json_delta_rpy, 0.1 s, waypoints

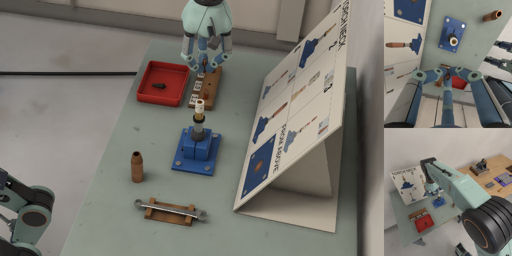R 545 -65 187, 0 1 -100, -93 37 0, 5, tips 0 -11 146, 8 5 146, -10 5 146. Camera 526 -1017 907, 0 73 -68, 100 3 4

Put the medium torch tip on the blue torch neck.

{"arm": {"position": {"x": -5.9, "y": -51.0, "z": -9.7}, "rotation": {"roll": -0.6, "pitch": 0.2, "yaw": -3.8}, "grip": 0.00, "thumb": {"thumb_x": 0.0, "thumb_y": 9.0, "thumb_z": -4.5}, "index": {"index_x": -10.3, "index_y": -8.6, "index_z": -7.0}, "middle": {"middle_x": 13.7, "middle_y": -4.3, "middle_z": -7.8}}}
